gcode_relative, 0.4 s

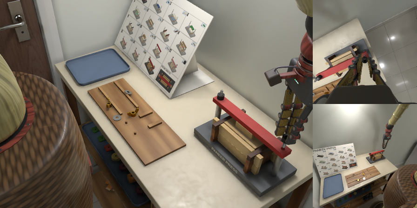R 641 -150 181, 0 0 -100, -26 -97 0, 18. Camera 140 -510 732, 32 69 -66, 91 -42 0

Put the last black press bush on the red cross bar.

G91 G1 X-0.2 Y1.0 Z-3.8 A-0.5 B0.0 C0.0 S11.5
